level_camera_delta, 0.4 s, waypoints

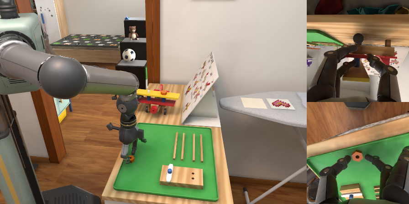R -98 629 733, -1 100 0, 33 1 94, 34, tips 0 -27 145, 23 103 129, 0 25 146, -23 99 132. L -85 580 1132, 83 51 -25, 29 0 96, 48, tips 0 30 145, 23 -10 143, 0 -35 147, -23 -9 143. Base. Camera 659, -1 47 88, 100 1 0

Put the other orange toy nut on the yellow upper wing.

R500509500501500500489t500507499i500498501m500492499r500502498 L500500500502501499485t500480494i500499500m500529492r500499500 B500500500
